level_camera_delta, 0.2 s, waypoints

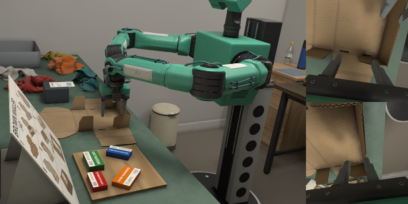R -109 489 1295, 16 90 -41, 94 0 35, 34. L -120 500 1171, -6 99 13, 94 1 34, 71. Base. Camera 1395, 3 35 94, 100 -8 0

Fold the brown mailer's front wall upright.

R520519494500500500500 L502508501500500500501 B500500500
